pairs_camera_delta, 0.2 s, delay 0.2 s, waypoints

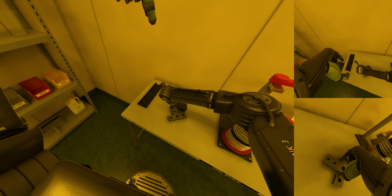R 195 86 651, 0 70 71, 97 -17 17, 31, tips 15 15 124, 15 78 125, 6 43 74, -10 41 66, -22 39 60. L 4 -180 205, 36 56 75, 13 76 -64, 29, tips 15 -16 125, 15 -77 125, 6 -43 74, -10 -41 66, -21 -39 60. Base. Head 17 45. Camera 569, 0 -70 -71

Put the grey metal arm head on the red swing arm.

R: position x=+0 y=+3 z=+11 rotation rx=-0.1 ry=+0.0 rz=-0.2 grip=+1 thumb thumb_x=+0 thumb_y=+1 thumb_z=+0 middle middle_x=+0 middle_y=+1 middle_z=-1 ring ring_x=+0 ring_y=+0 ring_z=+0 little little_x=+1 little_y=+0 little_z=+0 | L: position x=+1 y=+0 z=+0 rotation rx=+0.0 ry=+0.2 rz=+0.4 grip=+1 thumb thumb_x=+0 thumb_y=+0 thumb_z=+0 index index_x=+0 index_y=+0 index_z=+0 middle middle_x=+0 middle_y=+0 middle_z=+0 ring ring_x=+0 ring_y=+0 ring_z=+0 little little_x=+1 little_y=+0 little_z=-2 | base forward=+0 left=+0 turn_left=+0.0
